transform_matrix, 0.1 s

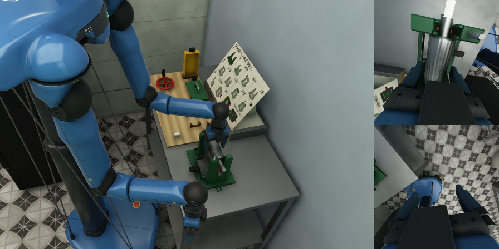R 422 -266 221, 0 0 -100, 0 -100 0, 94. L 489 152 173, 1 0 -100, -92 -39 -1, 70. Base. Camera 404 -734 1253, -4 68 -73, 99 12 6
right matrix: 1.000 0.000 -0.001 0.422 0.000 -1.000 0.000 -0.266 -0.001 0.000 -1.000 0.221; gripper: 0.094
left matrix: 0.387 -0.922 0.013 0.489 -0.922 -0.387 0.002 0.152 0.003 -0.013 -1.000 0.173; gripper: 0.070
base: 0.000 0.000 0.000

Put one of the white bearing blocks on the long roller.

right matrix: 1.000 0.000 0.000 0.422 0.000 -1.000 0.000 -0.265 0.000 0.000 -1.000 0.222
left matrix: 0.395 -0.918 0.013 0.485 -0.919 -0.395 0.002 0.157 0.003 -0.012 -1.000 0.218
